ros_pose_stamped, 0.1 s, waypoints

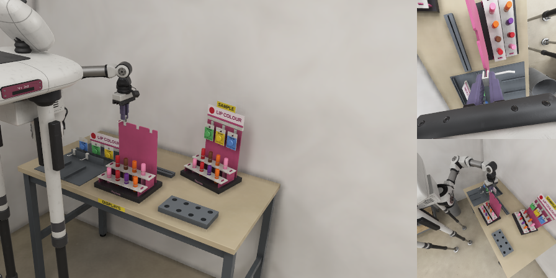R 646 -48 319, 2 0 -100, -100 0 -2, 11. Base. Camera -721 -1113 948, 84 38 -39, 44 -89 8
pose: {position: {x: 0.6465, y: -0.0482, z: 0.3186}, orientation: {x: -0.706, y: 0.708, z: -0.006, w: 0.006}}
gripper: {position: 0.0112}
base: {forward: 0.0000, left: 0.0000, turn_left: 0.000}

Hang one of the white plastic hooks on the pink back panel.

pose: {position: {x: 0.6475, y: -0.0482, z: 0.3076}, orientation: {x: -0.706, y: 0.708, z: 0.002, w: 0.001}}
gripper: {position: 0.0000}
base: {forward: 0.0004, left: 0.0006, turn_left: 0.000}
